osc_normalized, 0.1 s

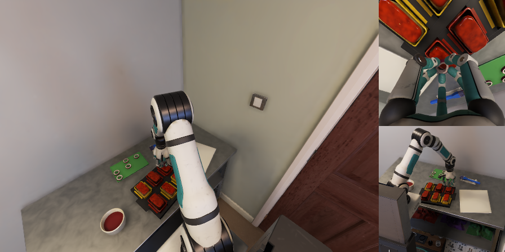R 536 -193 96, 0 0 -100, 100 -4 0, 27, tips 0 -20 146, 22 -7 147, 13 17 147, -13 19 147, -19 -6 146. Base. Camera 3 124 866, 55 -56 -62, -71 -70 0

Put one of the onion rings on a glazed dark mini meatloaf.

[0.000, 0.000, 0.000, 0.000, 0.000, 0.000, 0.69, 0.000, 0.000, 0.000, 0.000, 0.000, 0.000, 0.000, 0.000, 0.000, 0.000, 0.000, 0.000, 0.000, 0.000, 0.000, 0.000, 0.000, 0.000]
